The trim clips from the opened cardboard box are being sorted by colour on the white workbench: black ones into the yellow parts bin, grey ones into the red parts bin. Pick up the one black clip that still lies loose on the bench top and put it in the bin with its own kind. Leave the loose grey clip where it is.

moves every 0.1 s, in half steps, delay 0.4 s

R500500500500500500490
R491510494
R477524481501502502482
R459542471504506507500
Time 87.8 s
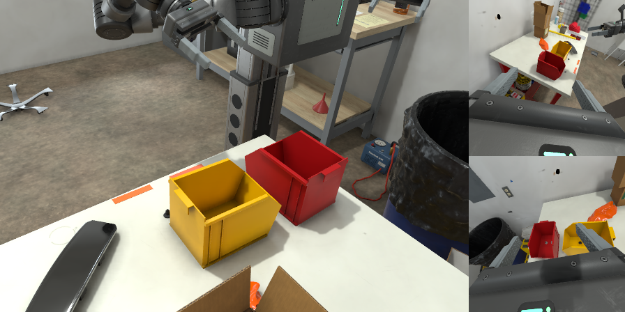C536 R504584451576541449441510420110e425596527 L610577519455538419413502550110e700549596

R446558465510510513490
R439568465512512516500
R437576466514516519490
R435582467517518520500e498482497
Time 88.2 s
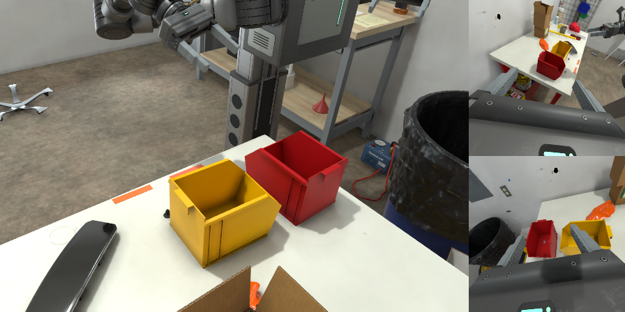C536 R500587448575542449440510420090e425597528 L610577519455538419413502550110e700549596

R438582468517516520490e502486492
R441586468515516521500e500484488
R445588471515518521497e502486487
R448592473516518523500e505490481
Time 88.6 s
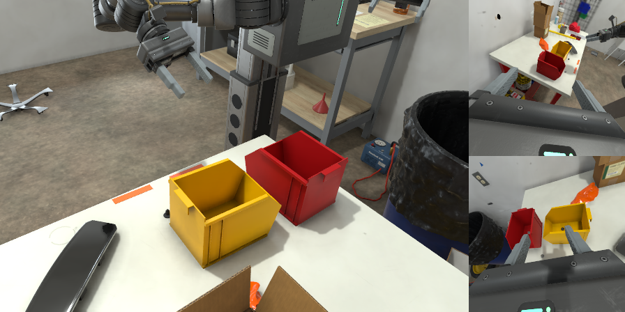C536 R487602441564555447432510427070e425593530 L610577519455538419413502550110e700549596

R453592473516518523500
R462592472515516521500
R471592471514516519500
R482584474512514516500
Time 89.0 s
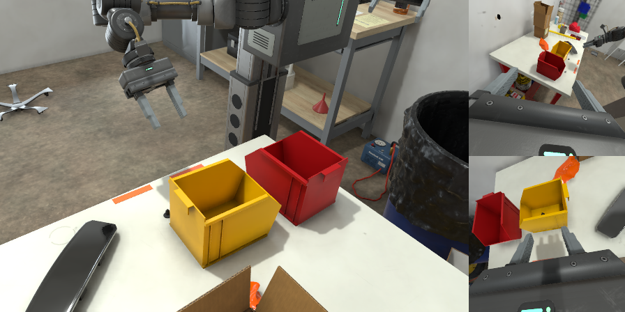C536 R475621434549570447422507437057e425590528 L610577519455538419413502550110e700549596

R493572476509510511500e510506463
R500554481504506507500e508514471
R504540484
R504524491
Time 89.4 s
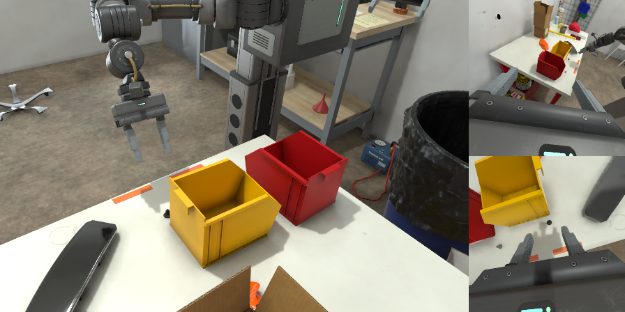C536 R467640428532581451415502447057e426588521 L610577519455538419413502550110e700549596

hold
hold
hold
R500500500
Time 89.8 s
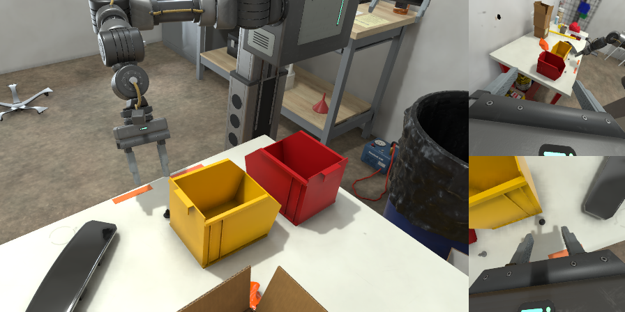C536 R467651424527584453413500450057e428590515 L610577519455538419413502550110e700549596

R503506498500500500486
R517520490
R529536482500500500482
R533546477
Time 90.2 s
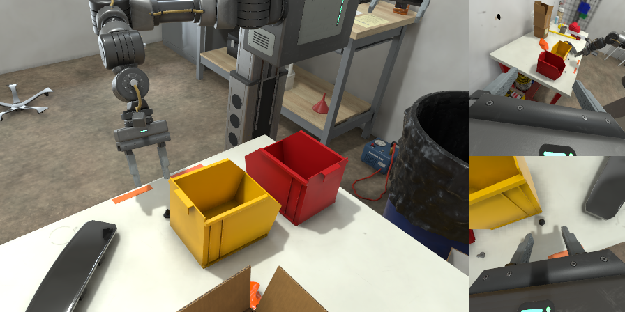C536 R467652424527584453413500450057e428590514 L610577519455538419413502550110e700549596

R530548477500500500479
R524542478
R517534482
R511524487500500500491
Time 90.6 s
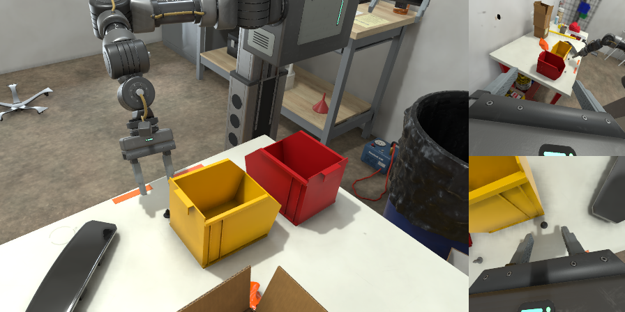C536 R471658421527584453413500450057e429591511 L610577519455538419413502550110e700549596

R508518490
R504510495
hold
hold
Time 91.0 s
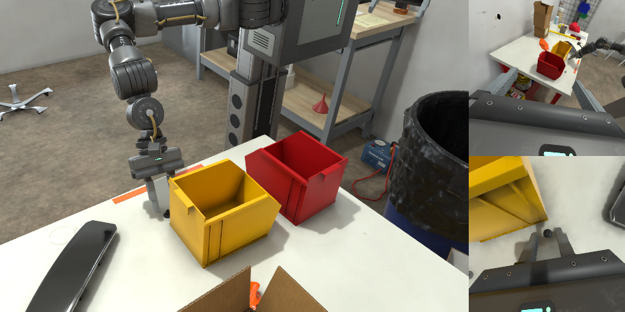C536 R476666417527584453413500450032e431591504 L610577519455538419413502550110e700549596

R500498500500500500475
hold
hold
hold
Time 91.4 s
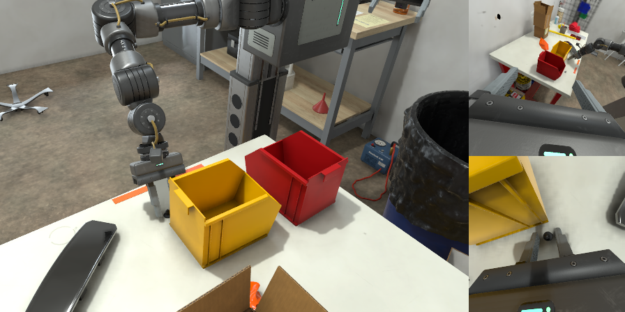C536 R477668416527584453413500450032e432591502 L610577519455538419413502550110e700549596

hold
hold
R498482504e496508509
R497462507
R497440511499502503500
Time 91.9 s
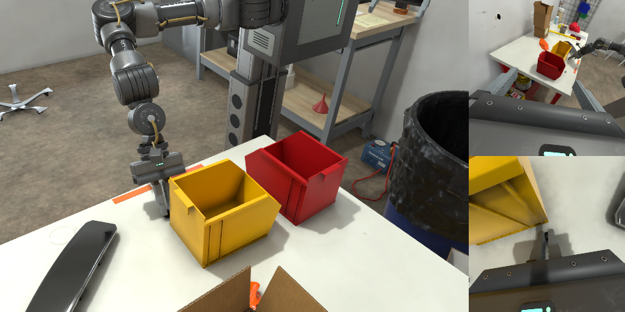C536 R477668416527584453413500450008e432591502 L610577519455538419413502550110e700549596

R499426514500502504500
R502412515502506508500
R507406515506508513500
R514402515507510515500
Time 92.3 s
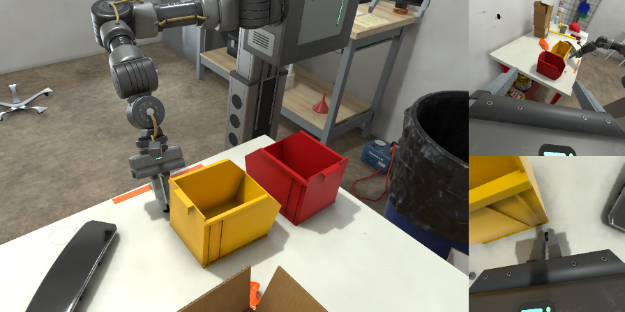C536 R476663417527584453413500450008e432592504 L610577519455538419413502550110e700549596

R522408510508510514500e522456459
R524430502506508510500e526460454
R524456493505504509500e525472457
R522468489504504507500e524474462
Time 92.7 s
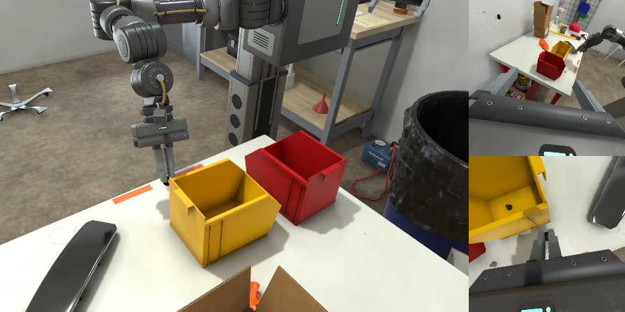C536 R477644420519587454411495454008e431588504 L610577519455538419413502550110e700549596

R520470487503504505500e522460470
R522472486501504506500e523458472
R525480483501504506500e524462471
R525488475503504505500e529468466
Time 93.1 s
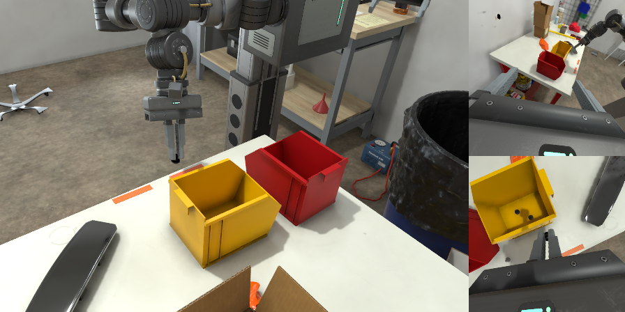C536 R481631420511589456410491458008e436581496 L610577519455538419413502550110e700549596

R523492472503502505500e532474464
R521492473501502506500e530478468
R522492475500504504500e532476469
R524494474500504504500e535458474
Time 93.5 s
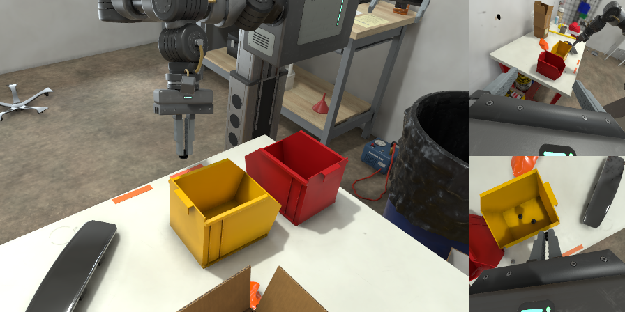C536 R486625417506590458409487461008e441573489 L610577519455538419413502550110e700549596

R526498470503504505500e540440478
R530502468503504505500e551430476
R530504468501504506500e557432475
R531506467501504506500e564436475
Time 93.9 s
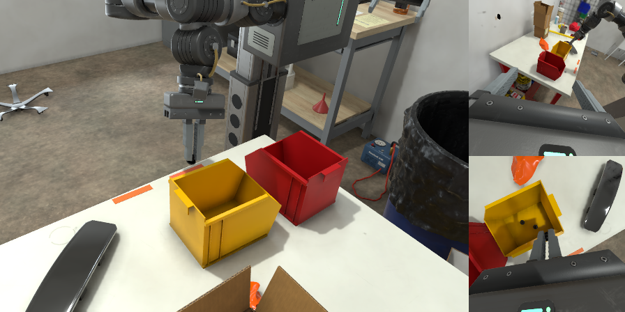C536 R490624411501591459408485463008e448568482 L610577519455538419413502550110e700549596

R538510463503504505500e572450468
R541512463502502503500e571466466
R537512473e552484473
R525508483498500501500e530496484
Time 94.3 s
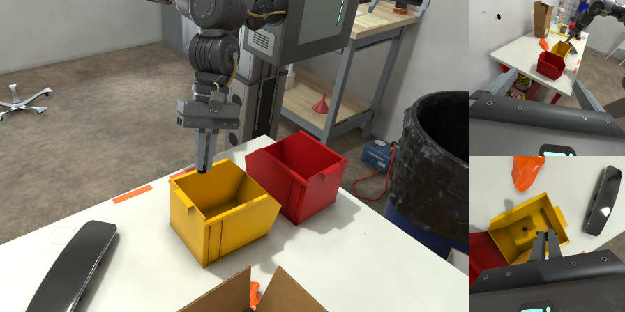C536 R496624404496592461408481466008e458554477 L610577519455538419413502550110e700549596

R510504494
R500500500500500500500
hold
hold
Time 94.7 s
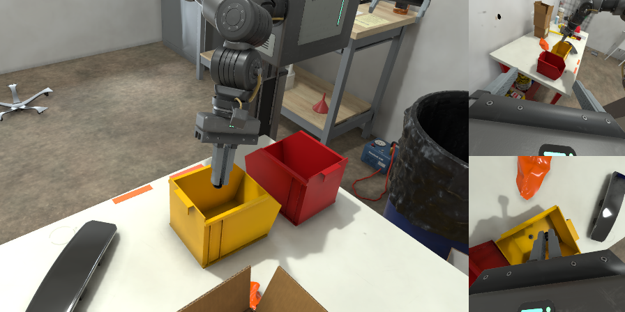C536 R505627397493592462408479467008e472546470 L611577519455538419413501550110e700549596

R500524500
R497552499
R496576500501498502500
R497588499499498503500
